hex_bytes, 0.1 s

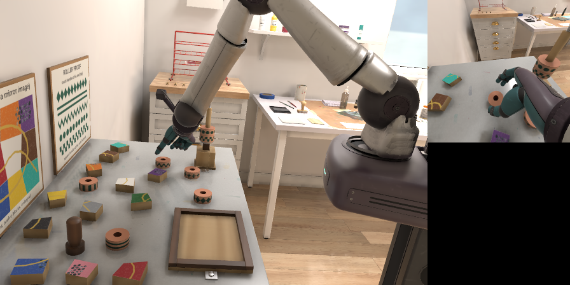R -120 386 1033, -54 81 23, 40 0 92, 62, tips 15 8 125, 24 85 126, 6 85 125, -10 40 66, -21 39 60. Base. Camera 453, 3 33 94, 100 -9 0

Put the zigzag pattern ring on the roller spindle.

7B68058788008008006987F37B48008008188008008268007F380081A80080D819800800800
